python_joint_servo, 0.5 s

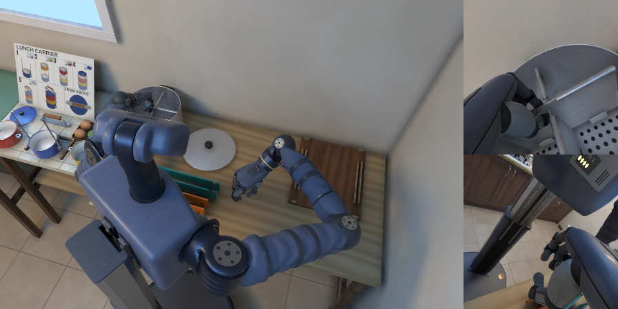R joints 77 27 -87 100 -50 93 87, 328 -49 300, -25 6 -97, -94 22 26, 10, tips 17 29 107, 17 65 108, 6 43 74, -10 40 66, -21 39 59. L joints -12 32 39 96 40 -59 1, 424 605 158, 20 -3 -98, -86 -49 -16, 0, tips 16 -41 124, 16 -53 125, 7 -45 63, -10 -43 56, -22 -42 51. Torso joints 878. Base. Camera -120 -427 1325, 43 41 -80, 71 -71 1
right.servo_j([1.339, 0.479, -1.512, 1.740, -0.875, 1.623, 1.510])
right.gripper.move(0.010)
right.move_thumb(0.017, 0.029, 0.107)
right.move_index(0.017, 0.065, 0.108)
right.move_middle(0.006, 0.043, 0.074)
right.move_ring(-0.010, 0.040, 0.066)
right.move_little(-0.021, 0.039, 0.059)
left.servo_j([-0.206, 0.565, 0.684, 1.669, 0.702, -1.021, 0.020])
left.gripper.move(0.000)
left.move_thumb(0.016, -0.041, 0.124)
left.move_index(0.016, -0.053, 0.125)
left.move_middle(0.007, -0.045, 0.063)
left.move_ring(-0.010, -0.043, 0.056)
left.move_little(-0.022, -0.042, 0.051)
torso.move(0.878)
base.move(0.000, 0.000, 0.000)

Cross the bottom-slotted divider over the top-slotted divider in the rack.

right.servo_j([1.339, 0.478, -1.513, 1.739, -0.875, 1.623, 1.510])
right.gripper.move(0.011)
right.move_middle(0.006, 0.044, 0.075)
right.move_little(-0.022, 0.039, 0.060)
left.servo_j([-0.205, 0.554, 0.675, 1.646, 0.702, -0.993, 0.004])
left.move_thumb(0.019, -0.059, 0.116)
left.move_index(0.020, -0.034, 0.115)
left.move_little(-0.021, -0.042, 0.051)
base.move(0.000, 0.000, 0.001)
